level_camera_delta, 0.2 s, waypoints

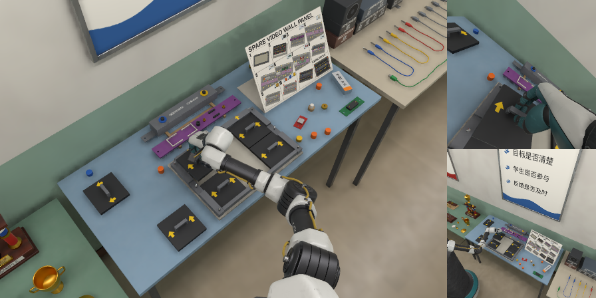R -99 1261 840, 0 100 0, -66 0 75, 7, tips 15 35 124, 24 56 126, 7 57 125, -10 42 56, -22 42 51. Base. Camera 1367, -1 82 57, 100 1 0

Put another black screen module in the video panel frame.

R504510503500500500493t502515495i498492497m499494497r500500500l500500500 B500500500
